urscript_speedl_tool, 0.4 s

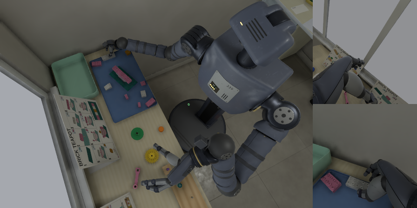R -341 1103 810, -40 90 -18, -41 0 91, 25, tips 15 19 124, 15 75 125, 7 44 74, -10 40 66, -21 39 60. L -17 618 31, -84 48 27, 29 -4 96, 96, tips 15 12 123, 21 -106 124, 4 -106 125, -13 -107 122, -28 -104 102. Base. Camera 1160, 0 93 36, 100 0 0

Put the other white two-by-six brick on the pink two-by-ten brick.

speedl(in_tool([-0.014, -0.001, 0.067, 0.00, 0.00, 0.00]), a=5) # right
rq_move(209) # right
set_thumb([0.000, 0.020, 0.000]) # right
set_index([-0.001, -0.018, 0.000]) # right
set_middle([0.000, 0.000, 0.000]) # right
set_ring([0.000, 0.000, 0.000]) # right
set_little([0.000, 0.000, 0.000]) # right
speedl(in_tool([0.000, 0.000, 0.000, 0.00, 0.00, 0.00]), a=5) # left
rq_move(0) # left
set_thumb([0.000, 0.000, 0.000]) # left
set_index([0.000, 0.000, 0.000]) # left
set_middle([0.000, 0.000, 0.000]) # left
set_ring([0.000, 0.000, 0.000]) # left
set_little([0.000, 0.000, 0.000]) # left
set_base([0.000, 0.000, 0.000])
